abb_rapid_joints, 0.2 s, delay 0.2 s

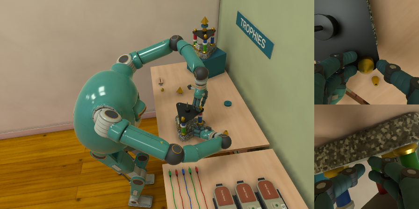R joints 82 36 -70 54 -37 85 0, 470 -9 58, -56 72 -40, -83 -50 26, 4, tips 0 -11 146, 12 10 147, -12 10 147. L joints 119 48 -88 94 -76 81 122, 499 58 177, 0 0 -100, 62 79 0, 27, tips 0 23 146, 12 -22 147, -12 -22 147. Torso joints 427. Base. Camera 422 -884 1056, -14 74 -66, 99 8 -11
T_ROB_R: MoveAbsJ [82.0,35.7,-70.5,54.1,-36.9,84.9,-0.5], vmax, fine, tool0;
T_ROB_R: g_MoveTo 3.7;
T_ROB_R: Set_thumb [0.0,-10.8,145.9];
T_ROB_R: Set_index [11.5,10.3,146.7];
T_ROB_R: Set_middle [-11.5,9.8,146.8];
T_ROB_L: MoveAbsJ [118.7,47.8,-88.4,94.2,-76.0,80.6,121.7], vmax, fine, tool0;
T_ROB_L: g_MoveTo 27.5;
T_ROB_L: Set_thumb [0.0,22.9,145.6];
T_ROB_L: Set_index [11.5,-21.8,146.8];
T_ROB_L: Set_middle [-11.5,-21.6,146.7];
Set_torso [427.0];
Set_base [0.0,0.0,0.0];

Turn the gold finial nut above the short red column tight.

T_ROB_R: MoveAbsJ [81.6,35.3,-70.7,53.6,-37.3,84.6,-1.0], vmax, fine, tool0;
T_ROB_R: g_MoveTo 2.0;
T_ROB_R: Set_thumb [0.0,-10.6,145.9];
T_ROB_R: Set_index [11.5,8.0,146.6];
T_ROB_R: Set_middle [-11.5,10.2,146.0];
T_ROB_L: MoveAbsJ [120.8,47.7,-91.7,94.3,-74.4,78.3,154.9], vmax, fine, tool0;
T_ROB_L: g_MoveTo 27.2;
T_ROB_L: Set_thumb [0.0,23.4,145.3];
T_ROB_L: Set_index [11.5,-21.9,147.0];
T_ROB_L: Set_middle [-11.5,-21.9,147.0];
